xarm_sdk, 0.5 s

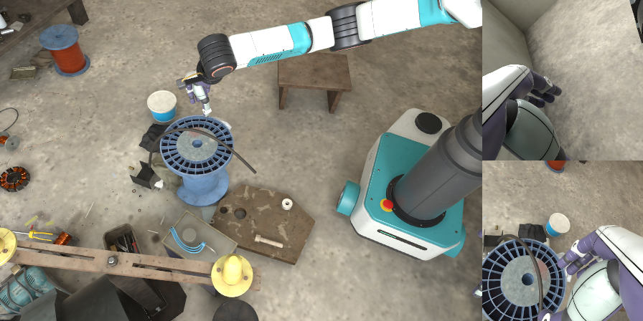R 168 -705 520, 16 14 -98, -58 -78 -21, 56, tips 15 11 122, 21 82 123, 4 83 123, -12 83 120, -28 85 105. L 379 -49 664, 0 0 -100, -100 0 0, 93, tips 15 10 122, 21 -103 119, 4 -105 123, -13 -106 119, -28 -101 98. Camera 693 -391 1221, -50 -17 -85, -40 92 5
right.set_servo_cartesian([167.9, -705.4, 520.5, -168.0, -2.4, -37.2])
right.set_gripper_position(512)
right.move_thumb(14.7, 11.4, 122.0)
right.move_index(21.2, 82.3, 122.7)
right.move_middle(4.2, 82.7, 122.9)
right.move_ring(-12.3, 83.5, 119.6)
right.move_little(-27.8, 84.8, 105.5)
left.set_servo_cartesian([378.7, -48.8, 664.3, 180.0, 0.0, -90.0])
left.set_gripper_position(850)
left.move_thumb(15.0, 9.7, 122.0)
left.move_index(21.3, -103.4, 119.1)
left.move_middle(4.0, -104.9, 122.9)
left.move_ring(-12.6, -105.6, 119.4)
left.move_little(-28.4, -101.5, 98.4)

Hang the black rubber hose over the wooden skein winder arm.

right.set_servo_cartesian([131.5, -765.3, 492.6, -166.3, -3.0, -62.7])
right.set_gripper_position(418)
right.move_thumb(14.8, 17.4, 122.1)
right.move_index(21.2, 77.2, 122.8)
right.move_middle(4.2, 77.7, 123.0)
right.move_ring(-12.3, 78.4, 119.6)
right.move_little(-27.9, 79.9, 106.9)
left.set_servo_cartesian([378.8, -48.9, 664.2, 180.0, 0.0, -90.0])
